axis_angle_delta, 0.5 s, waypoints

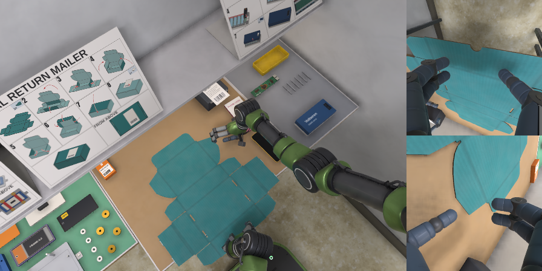R 659 -186 847, 30 64 -71, 29 64 71, 45, tips 0 -32 129, 12 31 130, -12 31 130. L 322 -7 851, 26 -34 -90, 9 94 -33, 73, tips 0 46 146, 12 -44 147, -12 -44 147. Base. Camera 267 145 2052, 34 -23 -91, -62 -78 -4

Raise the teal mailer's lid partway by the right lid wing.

right position: 0.4 1.2 -1.3; gripper: 4.6; thumb: 0.0 0.0 0.0; index: 0.0 0.0 0.0; middle: 0.0 0.0 0.0
left position: -0.2 0.0 -2.9; gripper: 7.4; thumb: 0.0 0.0 0.0; index: 0.0 0.0 0.0; middle: 0.0 0.0 0.0
base: 0.0 0.0 0.0
